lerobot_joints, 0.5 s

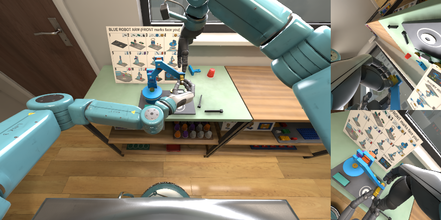R joints 105 15 -71 75 74 -102 56, 569 -65 1028, -37 -1 -93, 93 0 -37, 60, tips 15 9 124, 24 84 125, 7 84 125. L joints 79 20 -96 117 -25 -60 -2, 540 -67 969, 100 -2 2, 2 100 6, 8, tips 15 -35 125, 23 -60 125, 6 -58 126. Torso joints 228. Base. Camera 175 1 1273, 59 0 -80, 1 -100 0
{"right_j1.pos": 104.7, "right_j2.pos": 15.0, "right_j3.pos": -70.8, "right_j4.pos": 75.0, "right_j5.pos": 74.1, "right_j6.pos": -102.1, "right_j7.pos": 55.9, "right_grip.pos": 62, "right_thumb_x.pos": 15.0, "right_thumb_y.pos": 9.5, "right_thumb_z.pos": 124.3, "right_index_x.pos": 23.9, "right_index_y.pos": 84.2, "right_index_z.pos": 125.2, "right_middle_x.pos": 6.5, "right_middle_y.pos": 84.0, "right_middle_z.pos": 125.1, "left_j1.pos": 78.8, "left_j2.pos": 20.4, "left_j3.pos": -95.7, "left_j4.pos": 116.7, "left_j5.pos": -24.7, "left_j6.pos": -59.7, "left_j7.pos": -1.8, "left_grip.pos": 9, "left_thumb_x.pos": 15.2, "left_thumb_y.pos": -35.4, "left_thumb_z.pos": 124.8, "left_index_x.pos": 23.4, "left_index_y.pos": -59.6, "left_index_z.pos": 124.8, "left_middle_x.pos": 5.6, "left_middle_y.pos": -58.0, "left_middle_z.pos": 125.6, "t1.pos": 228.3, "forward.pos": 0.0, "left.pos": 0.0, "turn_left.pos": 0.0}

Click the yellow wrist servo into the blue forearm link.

{"right_j1.pos": 103.5, "right_j2.pos": 16.0, "right_j3.pos": -71.0, "right_j4.pos": 77.3, "right_j5.pos": 73.7, "right_j6.pos": -101.8, "right_j7.pos": 57.2, "right_grip.pos": 63, "right_thumb_x.pos": 15.0, "right_thumb_y.pos": 9.2, "right_thumb_z.pos": 124.3, "right_index_x.pos": 23.8, "right_index_y.pos": 84.4, "right_index_z.pos": 125.2, "right_middle_x.pos": 6.5, "right_middle_y.pos": 84.1, "right_middle_z.pos": 125.1, "left_j1.pos": 79.1, "left_j2.pos": 20.4, "left_j3.pos": -95.2, "left_j4.pos": 114.8, "left_j5.pos": -24.4, "left_j6.pos": -57.9, "left_j7.pos": -1.3, "left_grip.pos": 0, "left_thumb_x.pos": 18.2, "left_thumb_y.pos": -67.4, "left_thumb_z.pos": 109.8, "left_index_x.pos": 21.4, "left_index_y.pos": -44.6, "left_index_z.pos": 118.8, "left_middle_x.pos": 4.6, "left_middle_y.pos": -41.0, "left_middle_z.pos": 116.6, "t1.pos": 228.3, "forward.pos": 0.2, "left.pos": 0.2, "turn_left.pos": 0.0}
